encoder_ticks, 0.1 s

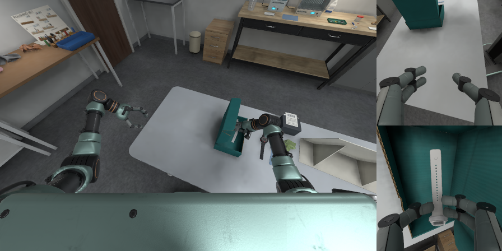R joints 9 23 82 42 -73 -76, 545 -321 110, 34 30 -89, 26 88 40, 12, tips 0 -17 130, 12 11 131, -12 13 131. L joints 26 24 72 66 -102 -20, 538 260 223, -1 -68 -73, -94 26 -23, 49, tips 0 34 146, 12 -33 147, -12 -32 147. Torso joints 822. Base. Head 0 57. Camera 123 0 820, 54 0 -84, 0 -100 0
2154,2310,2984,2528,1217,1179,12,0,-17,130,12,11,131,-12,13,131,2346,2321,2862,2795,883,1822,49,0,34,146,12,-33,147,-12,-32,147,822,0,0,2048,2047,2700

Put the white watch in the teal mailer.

2185,2275,2891,2550,1253,1121,0,0,-8,125,12,5,128,-12,5,127,2345,2322,2863,2796,883,1822,50,0,34,146,12,-33,147,-12,-33,147,822,0,0,2048,2047,2700
